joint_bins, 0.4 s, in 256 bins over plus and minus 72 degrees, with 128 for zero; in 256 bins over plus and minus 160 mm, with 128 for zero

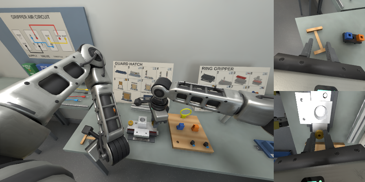R joints 84 6 -94 90 85 -85 144, 392 52 98, -1 0 -100, 86 51 0, 24. L joints 98 17 -145 140 -108 98 -156, 232 284 66, 17 75 -64, 97 -23 0, 38. Torso joints 408. Base. Head 22 38. Camera 120 33 494, 73 30 -61, 38 -92 0

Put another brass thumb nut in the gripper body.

127 128 127 128 127 129 128 0 128 128 128 128 128 128 128 87 128 128 128 128 128 128
